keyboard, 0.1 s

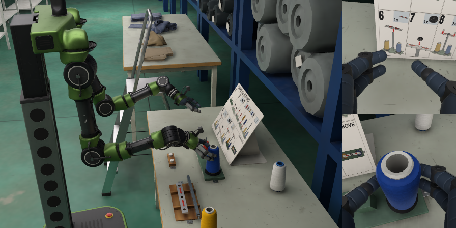R 172 942 1518, 83 56 -5, -6 -1 -100, 48, tips 0 -32 145, 12 33 147, -12 34 147. L 131 913 1931, 82 57 5, 7 0 -100, 36, tips 0 27 146, 12 -26 146, -12 -26 147. Base. Camera 1802, -1 44 90, 100 2 0

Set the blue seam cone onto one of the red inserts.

R> a6 r4 w1 x1 thumb 0 -5 1 index 0 4 1 middle 0 4 1
